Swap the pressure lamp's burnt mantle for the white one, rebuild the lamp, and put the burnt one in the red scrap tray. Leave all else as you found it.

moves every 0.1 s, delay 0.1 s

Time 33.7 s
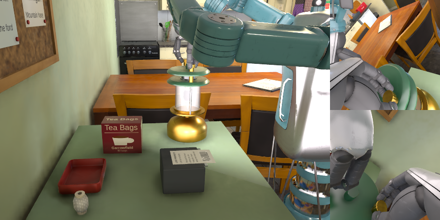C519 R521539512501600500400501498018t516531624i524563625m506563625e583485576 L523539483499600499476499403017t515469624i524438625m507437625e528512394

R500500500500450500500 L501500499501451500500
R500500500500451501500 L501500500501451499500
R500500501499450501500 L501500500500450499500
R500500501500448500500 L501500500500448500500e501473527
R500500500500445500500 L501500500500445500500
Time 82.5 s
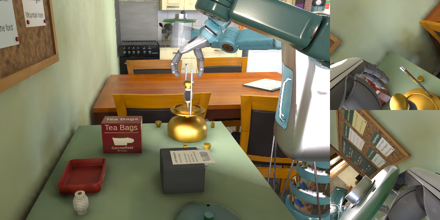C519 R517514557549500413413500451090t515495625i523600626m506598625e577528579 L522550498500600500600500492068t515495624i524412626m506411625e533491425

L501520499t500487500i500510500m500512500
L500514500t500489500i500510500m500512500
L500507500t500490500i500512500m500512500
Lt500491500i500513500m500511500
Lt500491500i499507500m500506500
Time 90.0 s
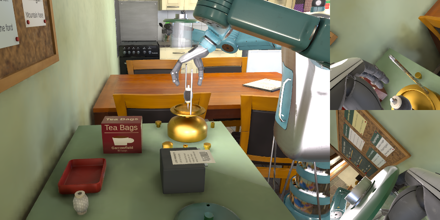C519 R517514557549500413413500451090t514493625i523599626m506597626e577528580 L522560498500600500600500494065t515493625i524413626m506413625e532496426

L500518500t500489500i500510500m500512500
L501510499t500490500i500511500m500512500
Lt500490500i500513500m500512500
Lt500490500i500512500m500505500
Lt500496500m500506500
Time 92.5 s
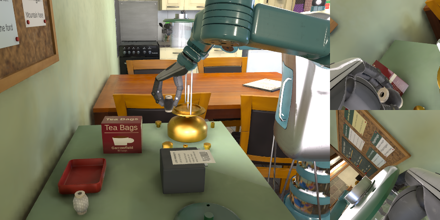C519 R517514557549500413413500451090t516493625i523599626m506597626e577528579 L505570464500600500597500476026t515475624i524434626m507435625e531504387

Rt501529503 L522547467500504500500e510528469
L521547469500505499500e511527473
L515543477e508523483
L509538487500502500500
L503527495
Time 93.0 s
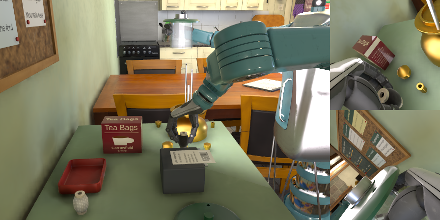C519 R517514556549500413413500451090t515493625i523599626m506597626e577528580 L516595448501600500595499469026t515476625i524434626m506435625e536518373

L501516498
L500507500
hold
hold
hold
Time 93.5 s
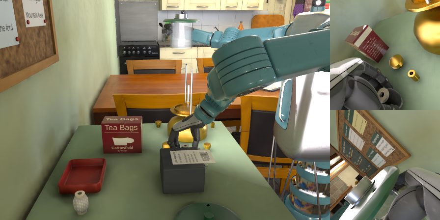C519 R517514557549500413413500451090t515493625i523599626m506597626e577528580 L516603447500600500595500468026t515476625i524434626m506435625e536523373

Lt500496499i500502499m500502499
Lt500499500i500501500m500501500
Lt500501500i500499500m500499500
Lt500502500i500498500m500498500
Lt500502500i500497500m500497500
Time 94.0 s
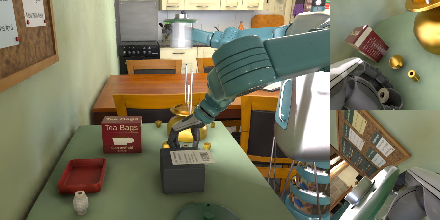C519 R517514557549500413413500451090t515493625i523599626m506597626e577528580 L516603447500600500595500468028t515477625i524433626m506434626e536523373

Lt500503500i500497500m500497500
Lt500507500i500491500m500491500
L500498500t500511500i500487500m500486500
L500486500t500514500i500484500m500483500
L500472500t500510500
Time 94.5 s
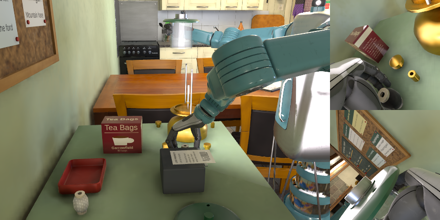C519 R517514557549500413413500451090t515493625i523599626m506597626e577528580 L517602447500600500595500468049t515486625i524422626m506422626e536523373

L500463500e503477494
L500462500500499500500e503475496
L498468498500497500500
L495478495500497500500
L485487486500496500500
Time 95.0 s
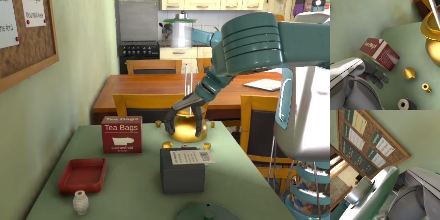C519 R517514557549500413413500451090t515493625i523599626m506597626e577528580 L516585447500600501596500471065t515494625i524413626m506413625e538513370

L474493475499494500500
L465497467500493500500
L460500462500493500500e517499478
L458500460500493500500e515499483
L458500460500492500500e512500487
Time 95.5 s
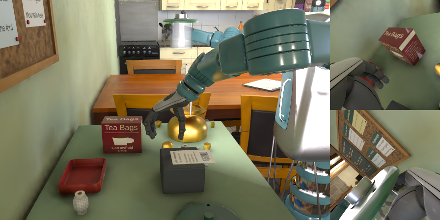C519 R517514557549500413413500451090t515493625i523599626m506597626e577528580 L500582431500600500598500481065t515494625i524413626m506413625e545512360

L459500460500492500500e509502490
L458501459499492500500e506501493
L457500460499492501500e501500499
L458498460500492501500
L459499460500492501500
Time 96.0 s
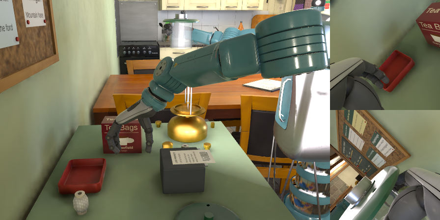C519 R517514557549500413413500451090t515493625i523599626m506597626e577528580 L478582410501600500600499495065t515494625i524413626m506413625e549512356

L458500460500493501500
L458500461500493501500
L460501462499492501500e486502515
L468506469499493501500e486502516
L477513478500494501500e488507514
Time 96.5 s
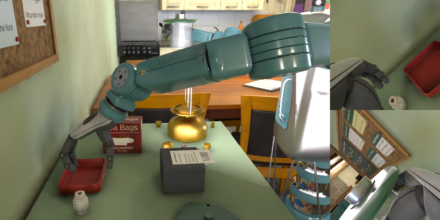C519 R517514557549500413413500451090t515493625i523599626m506597626e577528580 L456582389500600500600500509065t515494625i524413626m506413625e545513360

L488521489500495500500
L496524496500496500500
L499516500
hold
hold
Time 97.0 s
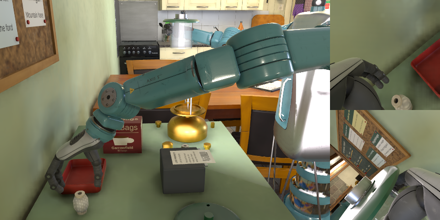C519 R517514557549500413413500451090t515493625i523599626m506597626e577528579 L452591385501600500599499516065t515494625i524413626m506413625e540517366

L501500500
L500503500t500499500i500502500m500503500
L500515500499500501500t500494500i500508500m500508500
L499528500t500490500i500511500m500512500
L499528500t500490500i500511500m500512500
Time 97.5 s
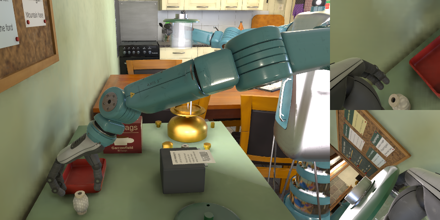C519 R517514557549500413413500451090t515493625i523599626m506597626e577528579 L452595385500600499599500516058t515491625i524418626m506418626e540519366

L500519500t500490500i500512500m500512500
L500509500t500490500i500513500m500512500
Lt500490500i500506500m500506500
Lt500489500i500506500m500506500
Lt500497499i499503499m500502499
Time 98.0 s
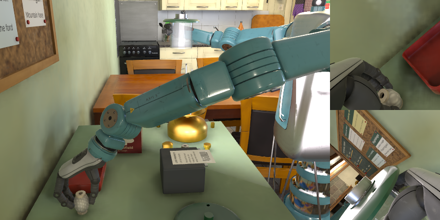C519 R517514557549500413413500451090t515493625i523599626m506597626e577528579 L452603385500600499599500516028t515477625i524433626m506433626e539523369

Lt501495498i499505499m500505498
Lt501492497i499506498m500507497
Lt501490498m500505498
L501498500t500489497i499506498m500506498
L501487501t500489498i499505499
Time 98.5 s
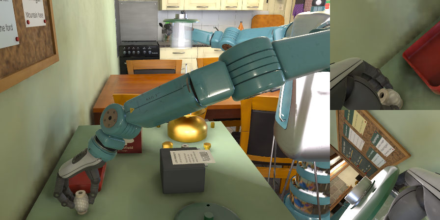C519 R517514557549500413413500451090t515493625i523599626m506597626e577528579 L452602385500600499599501516026t515476624i524436625m506435625e539523369

L501475505
L503470519e501482498
L505469533500501500500e498479503
L506469543500502499500
L507469547500503499500
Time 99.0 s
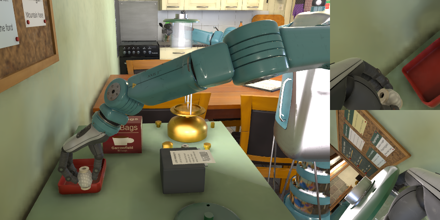C519 R517514557549500413413500451090t515493625i523599626m506597626e577528579 L453589395499600499599501515026t515476624i524436625m506435625e539516367

L508469549500503500500
L508468549500502500500
L508468549500502500500e491483520
L508469549500503499500e492481522
L509470549e492481525
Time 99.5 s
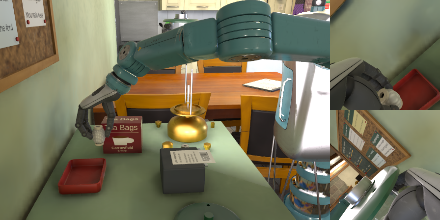C519 R517514557549500413413500451090t515493625i523599626m506597626e577528579 L457572420499600499599501510026t515476624i524436625m506435625e536508375

L511471549500502500500
L515472549500503500500
L520474548500503500500
L524477548501503500500e497485524
L528481547e498484524
